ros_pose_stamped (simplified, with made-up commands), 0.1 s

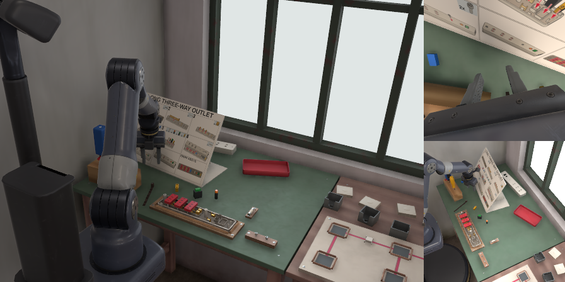R 498 200 67, 9 5 -100, 51 -86 1, 45. Base. Camera -666 -685 882, 79 42 -45, 48 -87 3
pose: {position: {x: 0.4978, y: 0.2003, z: 0.0666}, orientation: {x: -0.963, y: -0.265, z: -0.048, w: 0.010}}
gripper: {position: 0.0454}
base: {forward: 0.0000, left: 0.0000, turn_left: 0.000}

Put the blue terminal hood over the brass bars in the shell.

pose: {position: {x: 0.4976, y: 0.2318, z: 0.0638}, orientation: {x: -0.909, y: -0.416, z: -0.033, w: 0.017}}
